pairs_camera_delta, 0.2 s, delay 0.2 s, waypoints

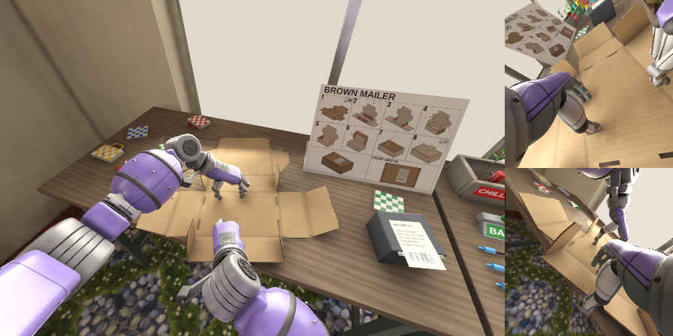R -72 208 526, -4 55 83, -18 -82 54, 37, tips 16 10 112, 15 82 113, 6 44 74, -10 40 66. L -70 88 640, 0 70 71, -99 12 -12, 55, tips 15 -12 125, 21 -82 125, 4 -82 125, -12 -82 122. Base. Head -1 45. Camera 531, 0 -71 -70

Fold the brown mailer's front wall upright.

R: position x=-1 y=-34 z=+5 rotation rx=-11.5 ry=+1.5 rz=-1.5 grip=+4 thumb thumb_x=-2 thumb_y=-2 thumb_z=+7 index index_x=+0 index_y=+5 index_z=+7 middle middle_x=+0 middle_y=+1 middle_z=+0 ring ring_x=+0 ring_y=+0 ring_z=+0 | L: position x=-1 y=+14 z=+11 rotation rx=-0.3 ry=+0.5 rz=-0.1 grip=+1 thumb thumb_x=-2 thumb_y=-2 thumb_z=-1 index index_x=+0 index_y=-4 index_z=+0 middle middle_x=+1 middle_y=-2 middle_z=+1 ring ring_x=+0 ring_y=+0 ring_z=+0 | base forward=+0 left=+0 turn_left=+0.0 | head pan=+0.6 tilt=+0.0
